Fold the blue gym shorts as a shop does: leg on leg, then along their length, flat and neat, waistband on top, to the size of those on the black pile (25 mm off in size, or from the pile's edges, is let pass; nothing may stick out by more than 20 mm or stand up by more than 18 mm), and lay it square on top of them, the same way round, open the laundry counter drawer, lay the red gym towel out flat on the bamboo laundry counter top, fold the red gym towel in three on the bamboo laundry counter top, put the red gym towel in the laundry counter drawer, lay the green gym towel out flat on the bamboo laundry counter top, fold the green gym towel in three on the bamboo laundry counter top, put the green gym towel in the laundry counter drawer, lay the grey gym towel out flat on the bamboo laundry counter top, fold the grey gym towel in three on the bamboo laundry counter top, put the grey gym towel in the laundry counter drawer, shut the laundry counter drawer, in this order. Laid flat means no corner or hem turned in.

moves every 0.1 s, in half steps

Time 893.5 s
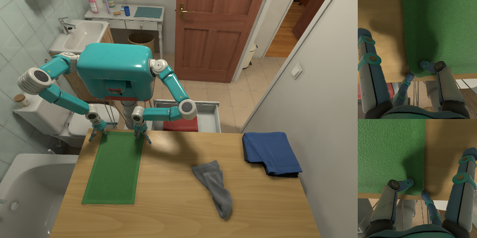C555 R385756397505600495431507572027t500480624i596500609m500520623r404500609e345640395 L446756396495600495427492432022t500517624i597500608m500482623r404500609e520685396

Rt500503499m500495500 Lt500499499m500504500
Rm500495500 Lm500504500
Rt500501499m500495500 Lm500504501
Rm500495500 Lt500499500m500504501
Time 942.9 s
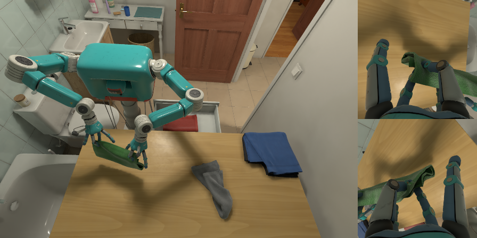C555 R403713357513589455499545589003t500481622i581500620m500498622r424500622e335629401 L453713336475589462437455436003t500519622i575500622m500503622r424500622e526668399

R521496477498512496500 L511496454496508500500
R523496479500510496500 L511496454496508500500
R523494479500510496500e526506495 L511494454496510498500
R521494479498512496500 L509494456496510498500
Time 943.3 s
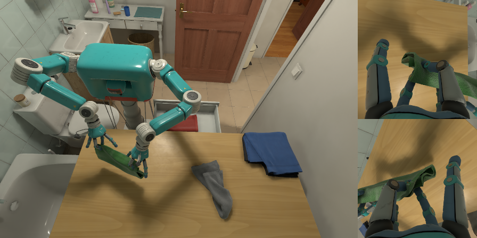C555 R408712352511588454507546589003t500481622i581500620m500498622r424500622e341631400 L455712325472588462433454442003t500519622i575500622m500503622r424500622e523669397

R521494479498512496500 L511494458496508500500
R521496481498510496500 L509496462496508500500
R519496481498508496500 L509496462496508498500
R517496481498508496500 L507496464496508498500
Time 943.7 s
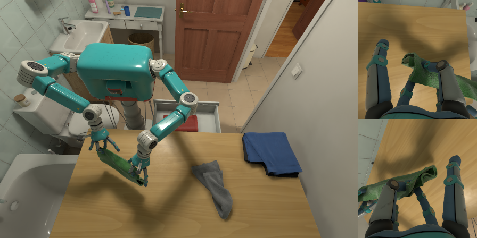C555 R412712347510587452515546587003t500481622i581500620m500498621r424500622e346633398 L457712316471587461429453447003t500519622i575500622m500503622r424500622e518670394

R518496483498508496500 L507496466496508500500
R518496485498508496500 L505496470498506500500
R516496488500508498500 L505496474498504500500
R508496494 L502496486498504500500
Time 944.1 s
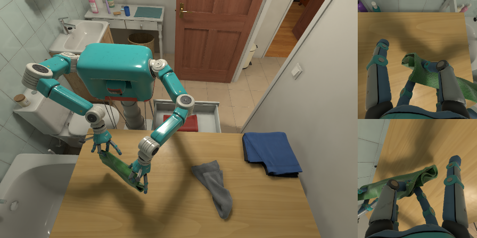C555 R416712343509587451521546586003t500481622i581500620m500498621r424500622e350636397 L458712310469587461427452451003t500519622i575500622m500503622r424500622e514671392

hold
hold
hold
hold
hold
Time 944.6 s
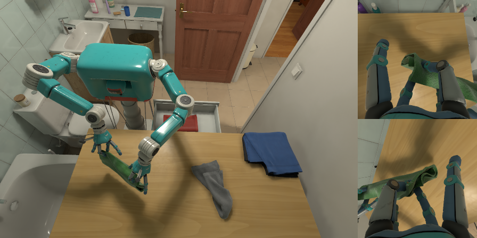C555 R416712343509587451521546586003t500481622i581500620m500498621r424500622e350636397 L458712309468587461427452452003t500519622i575500622m500503622r424500622e513671392

B497500500
B488500500
B475500500
B463500500
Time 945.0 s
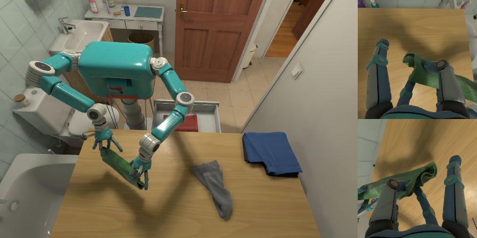C555 R416712351509587451521546586003t500482622i582500620m500498621r424500622e350636403 L458713317468587462427452451003t500519622i575500622m500503622r424500622e514671397

B453500500
R500496504 L500494504 B446500500
B441500499
B439500499
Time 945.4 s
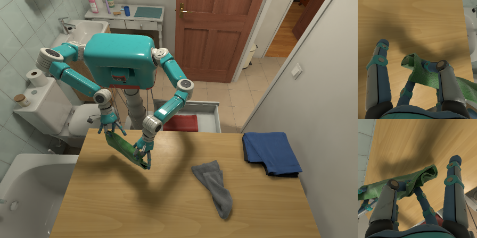C555 R417712375509587451521546586003t500481622i582500620m500498621r424500622e351636426 L459712342468587461427452451003t500519622i575500622m500503622r424500622e514671420

B440500499
B444500499
B452500499
B462500499
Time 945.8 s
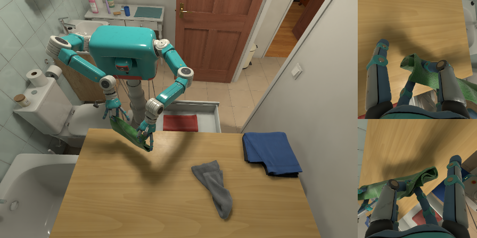C555 R417712399509587451521546586003t500481622i582500619m500498621r424500622e352636450 L459712365468587461427452452003t500519622i575500622m500503622r424500622e515671444

B474500499
B487500499
B497500504
B500500514
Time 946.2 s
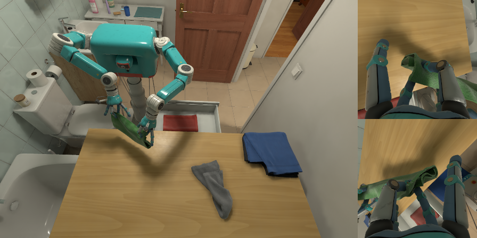C555 R418712403510587451521546586003t500481622i582500619m500498621r424500622e352636457 L460712369469587461427452451003t500519622i575500622m500503622r424500622e515671451

B500500529
R504494508 L504494508 B501501542
L504494506 B501503551
B501504560
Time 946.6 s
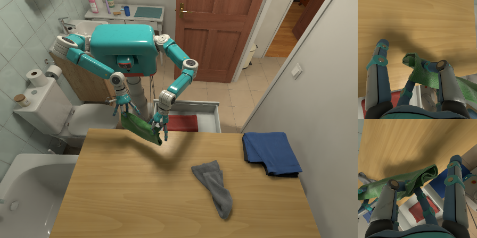C555 R434712405516587453509546588003t500482622i582500619m500498622r425500622e360636451 L480712377474587457434452442003t500519622i575500622m500503622r424500622e523671463

L502500498 B501506568
R502496502 L504496503 B501508570
R502496502 B500511569
B500514570
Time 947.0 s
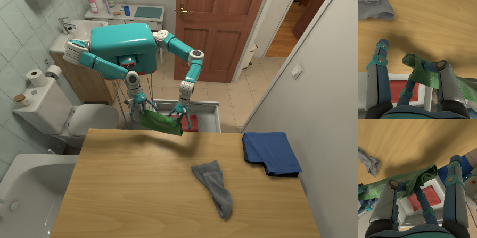C555 R459712412525587457491546588003t500482622i582500619m500498622r425500622e376636441 L510712394484587453448452430003t500519622i575500622m500503622r424500622e533671487

B501516573
R502498501500498500500 L503498503500498500500 B502519569
B502522561
L498498499 B503525553
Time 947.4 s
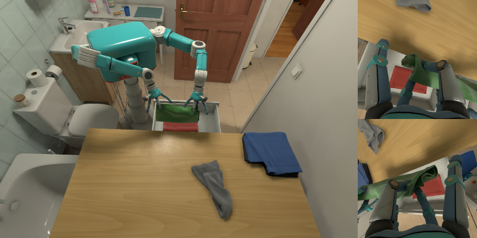C555 R481712423534587464472546584003t500482622i583500619m500498622r425500622e395636434 L535712417494587450464452420003t500519622i575500622m500503622r424500622e538671513

B504527544
B504529530
R498498499 L499498497 B503531514
B503531506
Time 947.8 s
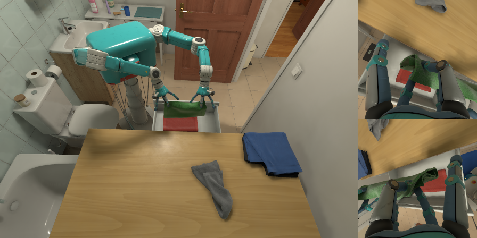C555 R490712428537587467465546582003t500482622i583500619m500498622r425500622e404636432 L544712426498587450471452417003t500519622i575500622m500503622r424500622e539672525

L493492503
hold
hold
hold
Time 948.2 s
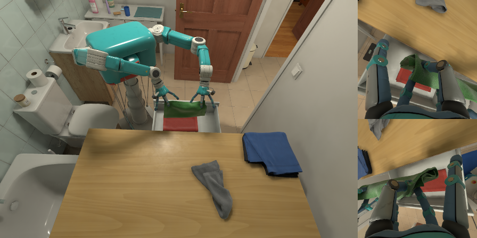C555 R490712428537587467465546581003t500482622i583500619m500498622r425500622e405636432 L544712426498587450471452417003t500519622i575500622m500503622r424500622e539671525

hold
hold
L500498500
hold
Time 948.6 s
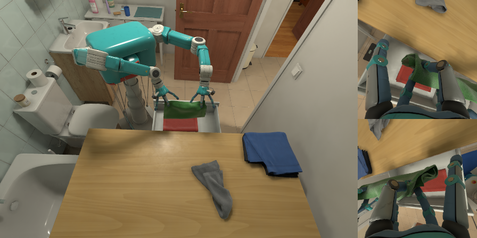C555 R490712428537587467465546581003t500482622i583500619m500498622r425500622e405636431 L544712426498587450471452417003t500519622i575500622m500503622r424500622e539671525

hold
B500500500
hold
hold
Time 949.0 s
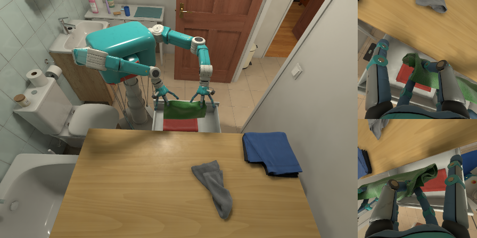C555 R490712429537587467465546581003t500482622i583500619m500498622r425500622e405636432 L544712427499587450471452417003t500519622i575500622m500503622r424500622e539671526

hold
hold
hold
hold
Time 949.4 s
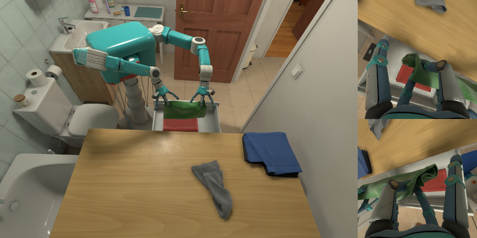C555 R490712428537587467465546581003t500482622i583500619m500498622r425500622e405636432 L544712426498587450471452417003t500519622i575500622m500503622r424500622e539671525

hold
hold
hold
hold
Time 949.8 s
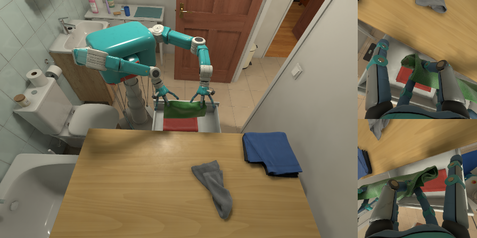C555 R490712428537587467465546581003t500482622i583500619m500498622r425500622e405636431 L544712426498587450471452417003t500519622i575500622m500503622r424500622e539671525

hold
hold
hold
hold
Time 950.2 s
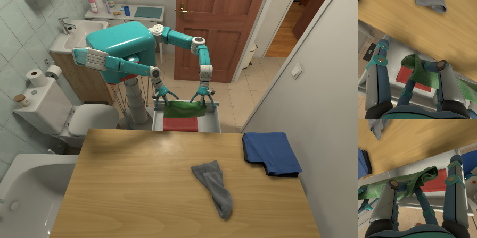C555 R490712428537587467465546581003t500482622i583500619m500498622r425500622e405636431 L544712426498587450471452417003t500519622i575500622m500503622r424500622e539671525

hold
R496508499 L496508499
R492520497501500498500 L494520498498498499500
R492528494 L492528497
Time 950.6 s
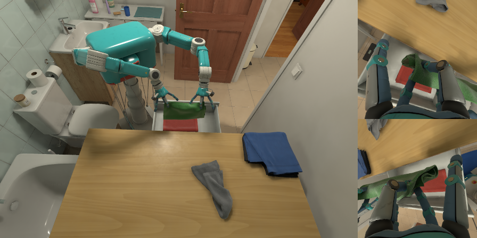C555 R489715427538587467465546582003t500482622i583500619m500498622r424500622e405637431 L543716426499586450471452417003t500519622i575500622m500503622r424500622e539673525

R493530493501502498500 L491528496498496499500
R492532494502502497500 L491530496
R491534496 L493534495497498500500
R492538494504500498500 L493538495497496500500
